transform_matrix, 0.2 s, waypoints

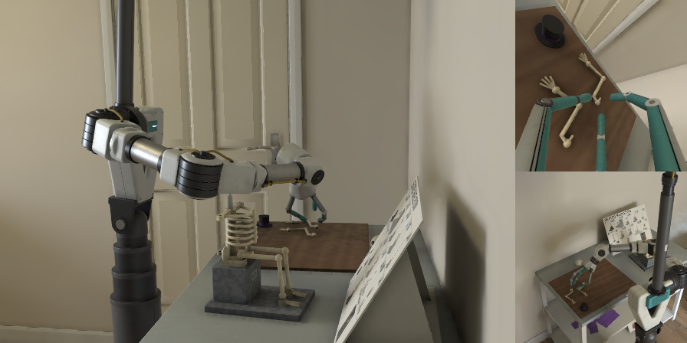R 559 166 58, 5 69 -72, 89 30 35, 42, tips 0 -28 199, 23 13 200, -24 14 199. Camera 897 -1583 485, -28 95 -16, 96 28 -3
matrix: -0.455 0.889 0.050 0.559 0.656 0.296 0.694 0.166 0.602 0.349 -0.718 0.058; gripper: 0.042; thumb: 0.000 -0.028 0.199; index: 0.023 0.013 0.200; middle: -0.024 0.014 0.199

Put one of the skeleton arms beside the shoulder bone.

matrix: -0.454 0.889 0.051 0.559 0.656 0.296 0.694 0.181 0.602 0.348 -0.718 0.039; index: 0.024 0.013 0.200
